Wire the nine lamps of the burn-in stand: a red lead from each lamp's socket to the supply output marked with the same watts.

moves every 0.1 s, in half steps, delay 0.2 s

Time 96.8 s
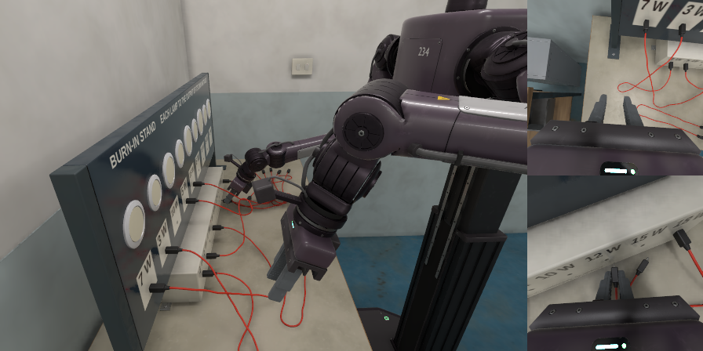C526 R469641486447584511521500598012e587583498 L505589329459591499497500600030e595522288

R518492501500470500500e510496513
R494500500498482501500
R484502498498492501500
R489500500
R496498502
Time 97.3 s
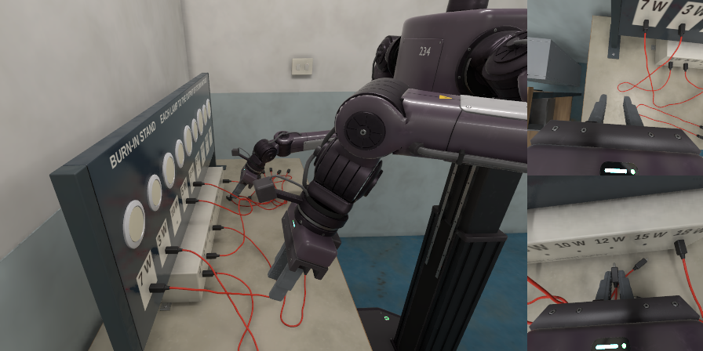C526 R472639486445584499498500600012e590583501 L505589329459591499497500600030e595522288

R501498502500500500500
hold
hold
hold
hold
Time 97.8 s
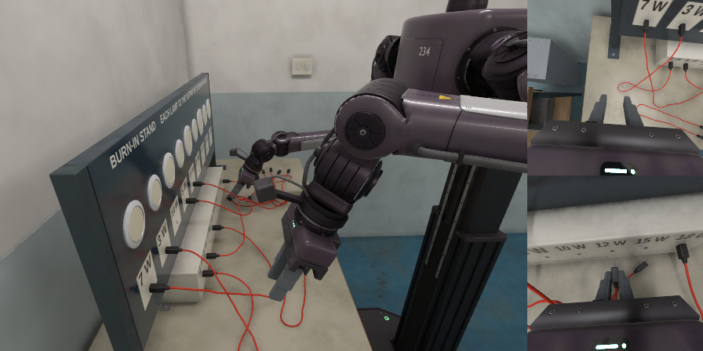C526 R471638486445584499498500600012e589583501 L506589329459591499497500600030e595522288

R488498498
R477498497
R475498497499498498500
R477498501
R477496501500500500500
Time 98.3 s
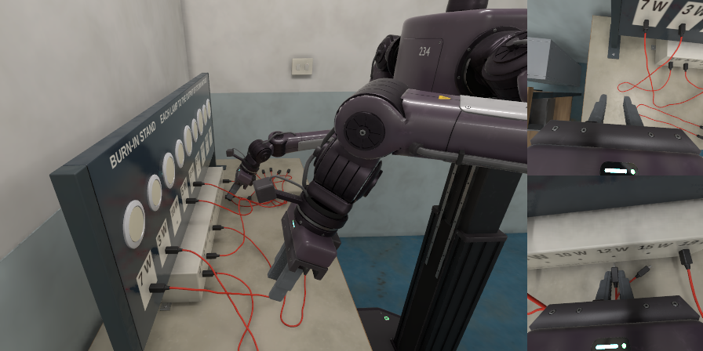C526 R466638485446584498497500600012e585582500 L506589329459591499497500600030e595522288

R478498499
R474498500
R471500499
R474500500
R483498501500500504500
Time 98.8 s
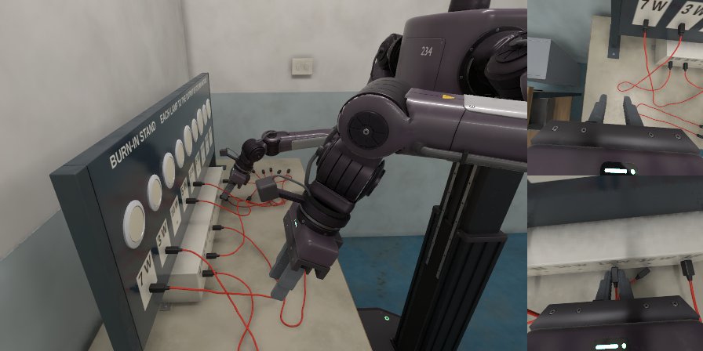C526 R463638485447585498497500600012e579581498 L506589329459591499497500600030e595522288

R492500501
R500498500
R500498500
R500498500
hold
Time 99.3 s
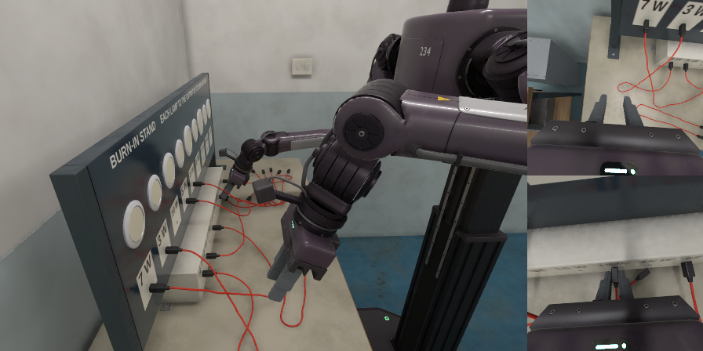C526 R463638485447585499497500600012e580581498 L505589329459591499497500600030e594522288

hold
R503498501500500500500
hold
hold
hold
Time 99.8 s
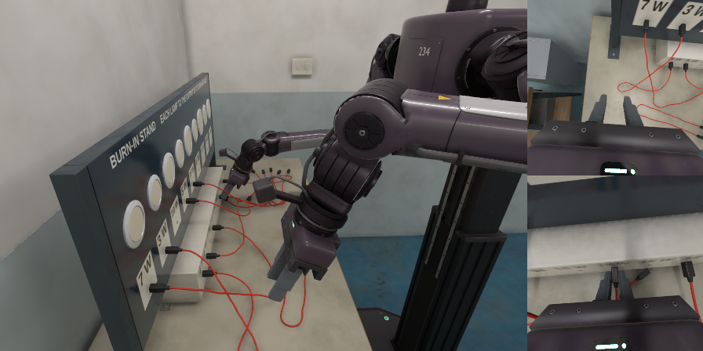C526 R463638485447585499497500600012e580582498 L505589329459591499497500600030e595522288

R503498501500500500514
hold
hold
hold
hold
R516486502499496503500
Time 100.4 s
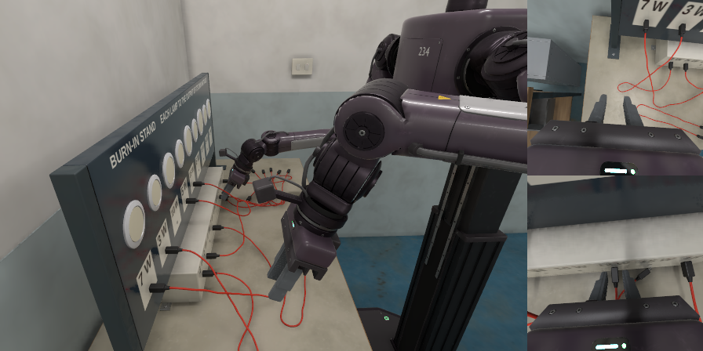C526 R463638485447585499497500600026e581582498 L506589329459591499497500600030e595522288

R533468501498490501500
R555446507500472500500
R573428515500450500500
R576436527500434500500
R565458536500426500500e484472555
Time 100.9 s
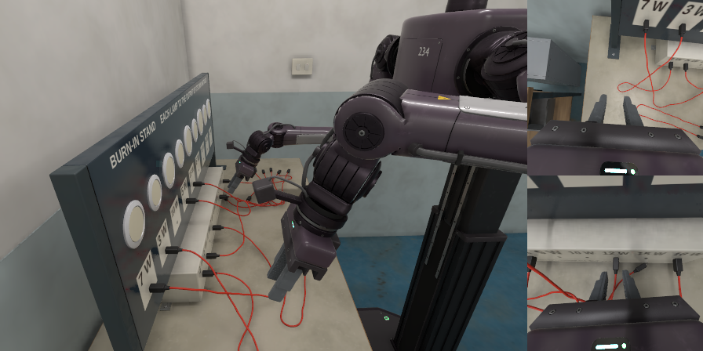C526 R474627486448584487476500597026e589583501 L506589329459591499497500600030e595522288

R551488544499422498500e472446594
R543516551499424498500e467424612
R534544555497434499500e463422592
R523562555497448499500e453432559
R514564544498466501500e454458524
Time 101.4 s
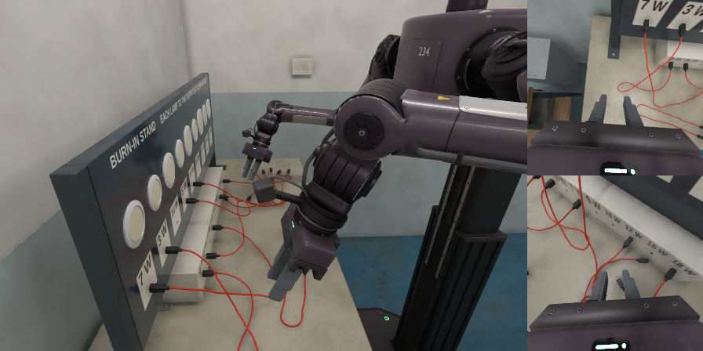C526 R487627498468584457420500560026e583568522 L505589329459591499497500600030e595522288

R509554527500482500500e465484499
R506538508
R503520501
R503508501
R503502501
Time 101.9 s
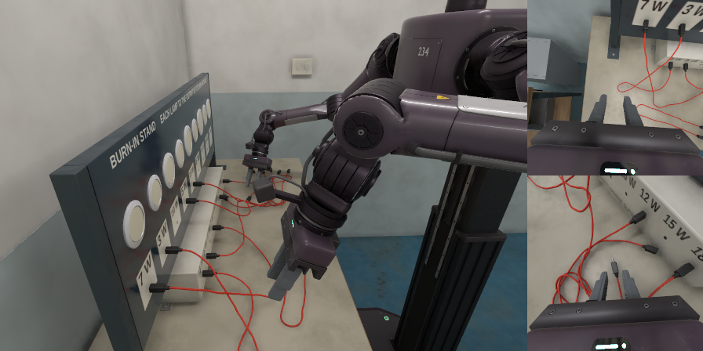C526 R489640504476584451411500546026e576563525 L505589329459591499497500600030e595522288

hold
R502500499500498500500
hold
hold
hold
hold
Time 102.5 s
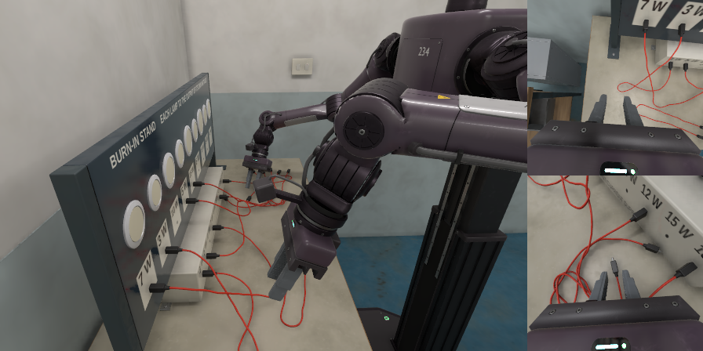C526 R489641504476584451411500545026e575563524 L505589329459591499497500600030e595522288

hold
R502498499
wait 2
R499504492501496502500
R495512483501490502500
R491522480500486500500
R490526482500484500500
R494524485
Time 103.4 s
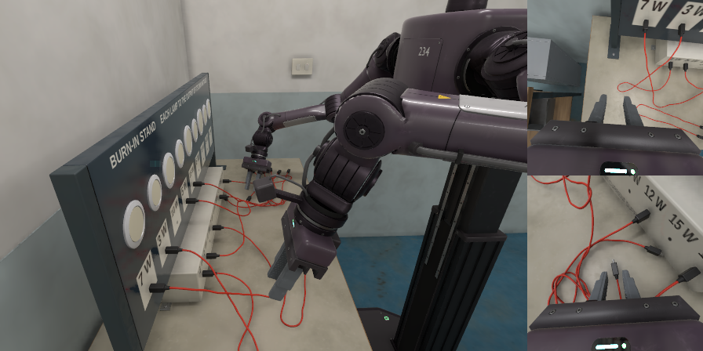C526 R488644502479584450408500539026e571563522 L506589329459591499497500600030e595522288

R499520492500494500500
R503514497
R503506501
hold
hold
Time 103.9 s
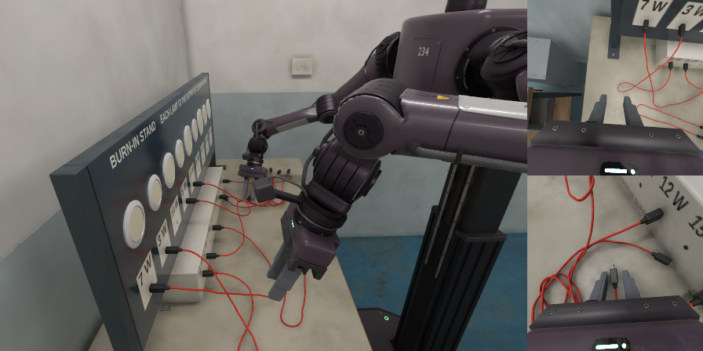C526 R486649500482584448406500533026e565562518 L506589329459591499497500600030e595522288

hold
R502498499501500502474
hold
hold
hold
R504498498
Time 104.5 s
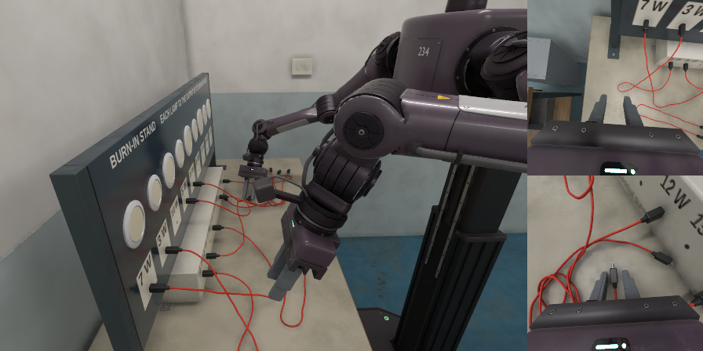C526 R486649500481584449406499533013e565563518 L506589329459591499497500600030e595522288

hold
R502488499500502500500
R503472501500506500500
R496450502500518500500
R486424504498538501500
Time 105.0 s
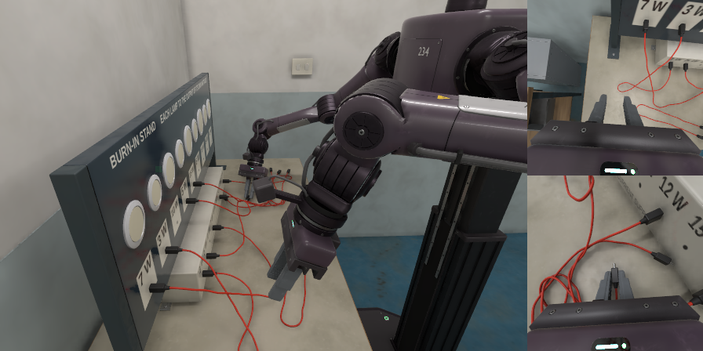C526 R486646500480584449406499535012e568563520 L505589329459591499497500600030e595522288

R473408509498554501500
R465408510498562501500
R455414512500566500500
R449422513499566498500
R444430511498566501500
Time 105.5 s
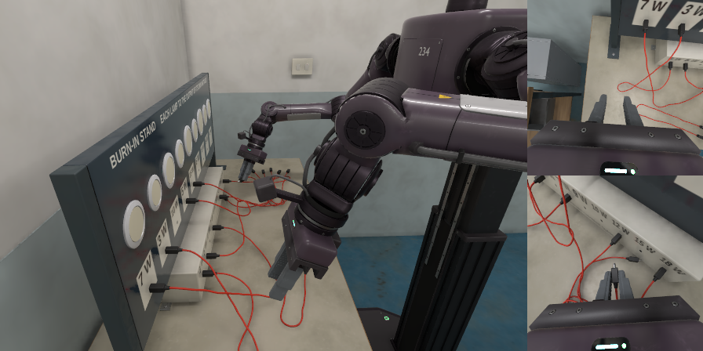C526 R478624502458584465435499576012e581565525 L506589329459591499497500600030e595522288

R439434510500566500500
R443446509500560500500
R447460507500550500500
R457478505500536500500
R468488502501520502500
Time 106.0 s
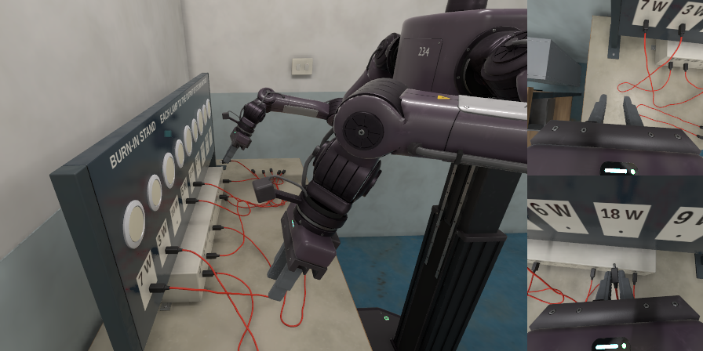C526 R460607505446584495491500600012e573567519 L505589329459591499497500600030e595522288

R481496501501510502500
R491496499
R497498499
R503500501500500500500
R503498501
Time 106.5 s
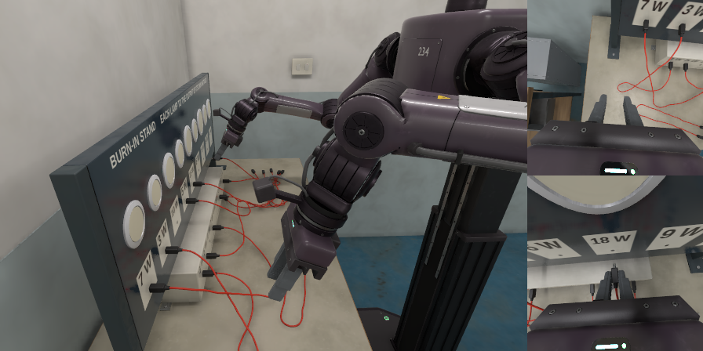C526 R456607505445584499498500600012e569567517 L506589329459591499497500600030e595522288

hold
hold
hold
R490498498
R477500497
R473498498
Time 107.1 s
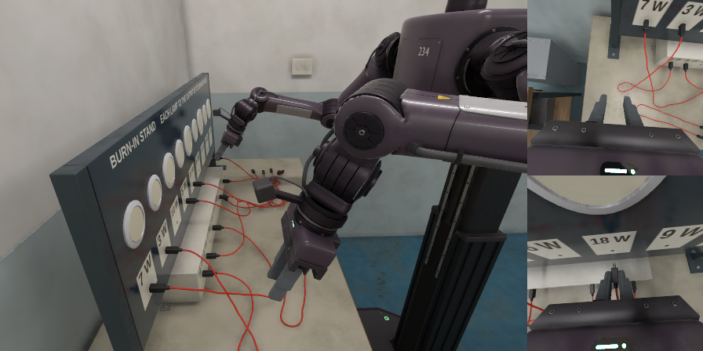C526 R455607505445584499498500600012e568566516 L506589329459591499497500600030e595522288

R476498499
R478498499
R478496499
R478498499
R474498500
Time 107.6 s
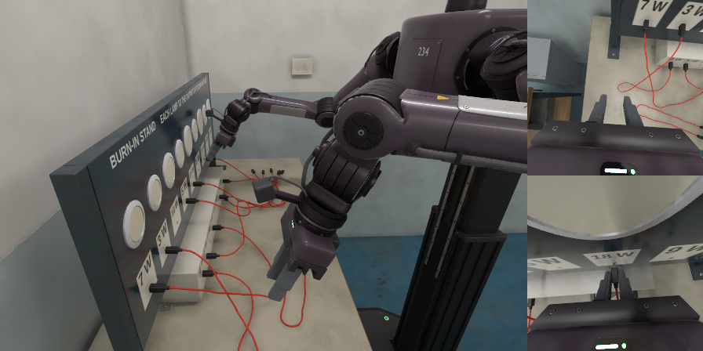C526 R449607505446584499498500600012e562564514 L506589329459591499497500600030e595522288

R477498501499500503500
R487498501
R496498502
R504498500
R506498500
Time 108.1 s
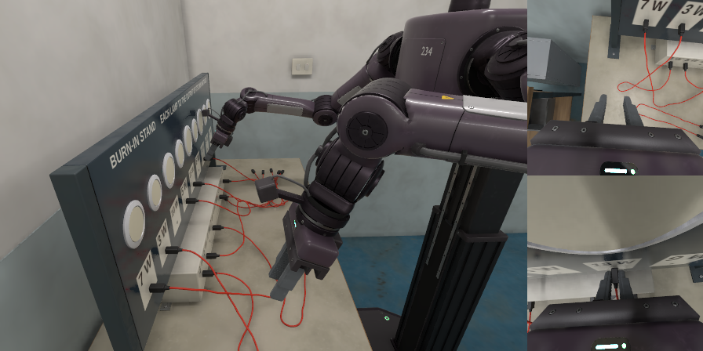C526 R447607505447585499497500600012e560563513 L506589329459591499497500600030e595522288

hold
hold
hold
R504498498500498500514
hold
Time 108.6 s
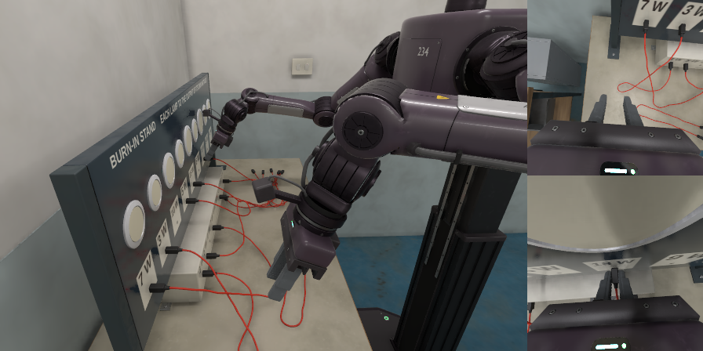C526 R447607505446584499498500600012e561564513 L505589329459591499497500600030e595522288

hold
hold
hold
hold
R505496502
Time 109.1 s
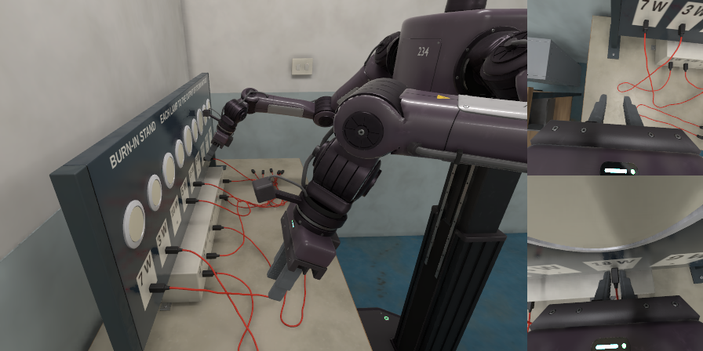C526 R447607505446584498497500600026e562564513 L506589329459591499497500600030e595522288

R525484503500502500500
R548472501500506500500
R576468494500512500500
R591474485500516500500
R577510476500524500500
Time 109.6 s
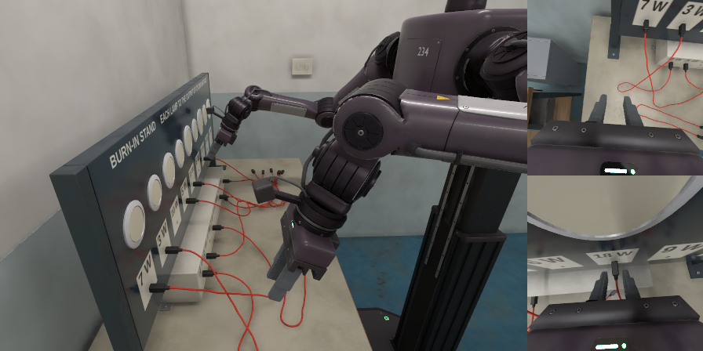C526 R455603505446584500500500600026e568567515 L505589329459591499497500600030e595522288

R549552466498528501500
R521590463497528499500
R505612470499524498500
R499616481500518500500
R500606489501512502500
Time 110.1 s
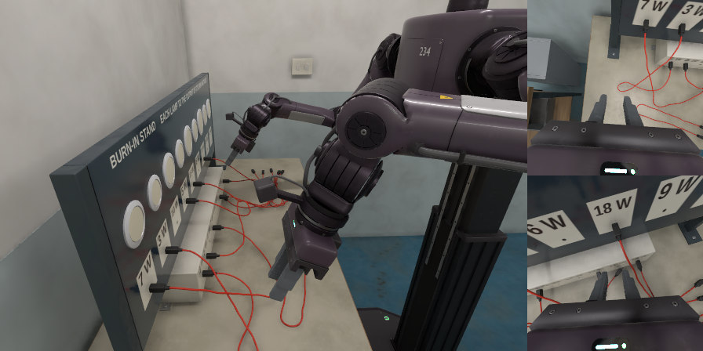C526 R468615496447584512523501597026e580573515 L506589329459591499497500600030e595522288

R500582496501508502500
R502560499
R502538499
R502520499
R500506500
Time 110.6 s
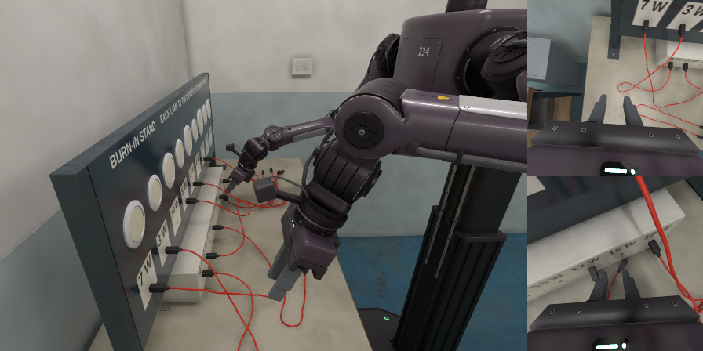C526 R468640494449584517532500595026e579573514 L506589329459591499497500600030e595522288

hold
R503500501
hold
hold
hold
